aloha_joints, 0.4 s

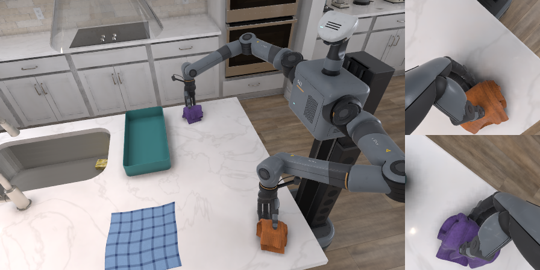R joints 67 83 -81 82 112 -69 101, 579 -425 39, 5 76 -65, -4 -65 -76, 48, tips 17 14 124, 26 79 126, 6 78 125, -16 80 122. L joints 45 96 -64 137 71 -78 -42, 405 374 35, 13 75 -65, 11 64 76, 39, tips 17 -18 124, 26 -76 125, 6 -72 124, -15 -77 122. Torso joints 692. Base. Camera 714 810 899, -12 -74 -66, -98 20 -5
[0.778, 1.678, -1.123, 2.391, 1.243, -1.359, -0.739, 0.41, 0.017, -0.018, 0.124, 0.026, -0.076, 0.125, 0.006, -0.072, 0.124, -0.015, -0.077, 0.122, 1.162, 1.456, -1.411, 1.429, 1.961, -1.211, 1.755, 0.50, 0.017, 0.014, 0.124, 0.026, 0.079, 0.126, 0.006, 0.078, 0.125, -0.016, 0.080, 0.122, 0.692, 0.000, 0.000, 0.000]

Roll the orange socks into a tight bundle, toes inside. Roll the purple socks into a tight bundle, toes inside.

[0.813, 1.760, -1.061, 2.396, 1.436, -1.305, -0.832, 0.56, 0.017, -0.011, 0.123, 0.026, -0.082, 0.125, 0.006, -0.082, 0.124, -0.016, -0.082, 0.121, 1.217, 1.496, -1.422, 1.514, 1.853, -1.262, 1.856, 0.64, 0.017, 0.008, 0.124, 0.027, 0.086, 0.124, 0.006, 0.086, 0.124, -0.016, 0.085, 0.121, 0.692, 0.000, 0.000, 0.000]
